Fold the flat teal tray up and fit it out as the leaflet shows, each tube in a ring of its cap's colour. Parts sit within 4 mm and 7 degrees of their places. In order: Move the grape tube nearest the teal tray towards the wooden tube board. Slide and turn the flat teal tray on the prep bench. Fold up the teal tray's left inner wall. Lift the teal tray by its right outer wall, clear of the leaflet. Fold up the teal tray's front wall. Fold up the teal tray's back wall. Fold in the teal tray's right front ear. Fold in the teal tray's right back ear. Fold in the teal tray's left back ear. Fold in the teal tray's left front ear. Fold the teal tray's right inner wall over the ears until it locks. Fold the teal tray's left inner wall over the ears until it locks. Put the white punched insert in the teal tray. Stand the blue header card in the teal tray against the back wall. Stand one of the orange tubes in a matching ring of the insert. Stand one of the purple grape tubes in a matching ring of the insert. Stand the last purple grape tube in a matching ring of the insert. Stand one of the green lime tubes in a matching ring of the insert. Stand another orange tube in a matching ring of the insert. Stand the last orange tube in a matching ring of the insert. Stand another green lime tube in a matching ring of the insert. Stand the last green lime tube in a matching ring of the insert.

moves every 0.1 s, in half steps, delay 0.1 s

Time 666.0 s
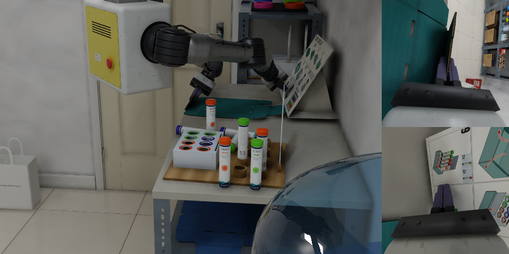C520 R600656803559563549572431502000e552598706 L500663784447564444416449521003e452602829

hold
hold
hold
hold
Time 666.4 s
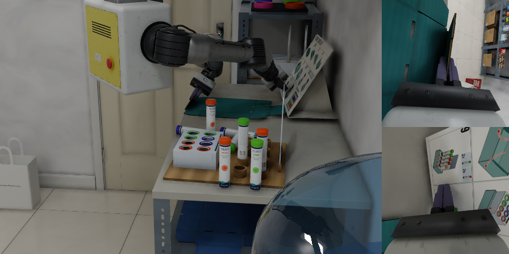C520 R600656803559563549572431502000e552598706 L500663784447564445417449521003e452601829

hold
hold
hold
hold
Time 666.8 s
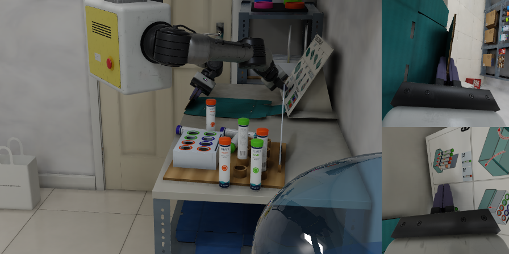C520 R600656803560563549572431502000e552598706 L500663784447564445417448521003e452601829

hold
hold
R499500497 L499504494497498501500
hold
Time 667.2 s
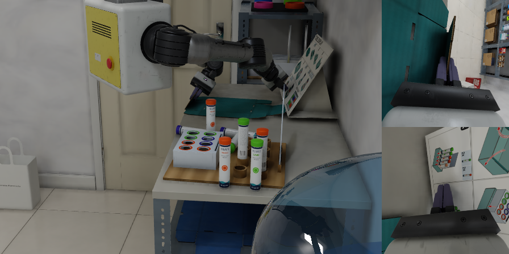C520 R600656803560563549572431502000e552598706 L500663785447565445417449521003e452601829

hold
hold
hold
hold
